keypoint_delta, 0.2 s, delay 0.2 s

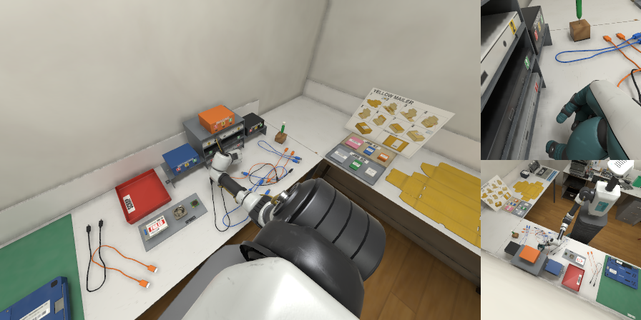R -58 673 641, -33 73 59, 91 7 42, 15, tips 15 26 124, 15 68 125, 7 44 70, -10 40 65, -21 39 58. Base. Head -50 48. Camera 748, 0 75 67, 100 0 0

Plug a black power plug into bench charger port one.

R519480477495500498503501502t500498500i500501500m500500503r500500501l500500502 B500500500 E501500
